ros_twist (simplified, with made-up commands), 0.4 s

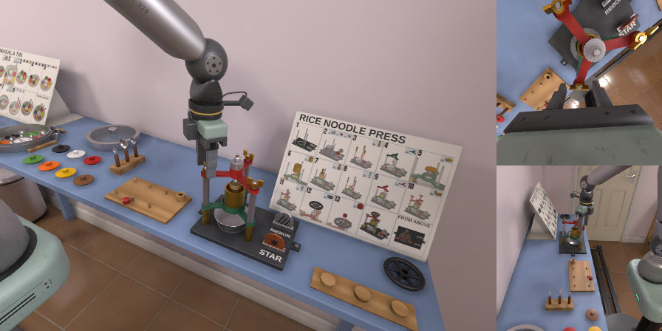R 371 -256 191, 0 0 -100, -60 -80 0, 50. Base. Camera -41 -518 490, 80 31 -51, 41 -91 9

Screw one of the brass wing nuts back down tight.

twist: {linear: {x: 0.000, y: -0.001, z: 0.000}, angular: {x: 0.00, y: 0.00, z: 0.00}}
gripper: {position: 0.010}
cmd_vel: {linear: {x: 0.000, y: 0.000}, angular: {z: 0.000}}
